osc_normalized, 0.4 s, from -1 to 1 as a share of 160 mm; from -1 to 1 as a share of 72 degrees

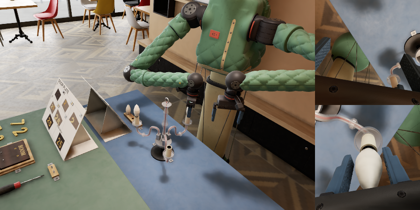R 466 14 229, 2 -1 -100, -92 -39 -1, 46. L 567 252 352, 0 0 -100, 49 -87 0, 110. Base. Camera 1525 493 1028, -69 -46 -55, -58 81 5

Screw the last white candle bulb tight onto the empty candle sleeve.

[0.001, 0.002, 0.097, 0.000, 0.000, 0.000, 0.16, 0.000, 0.000, 0.000, 0.000, 0.000, 0.000, -1.00, 0.000, 0.000, 0.000]
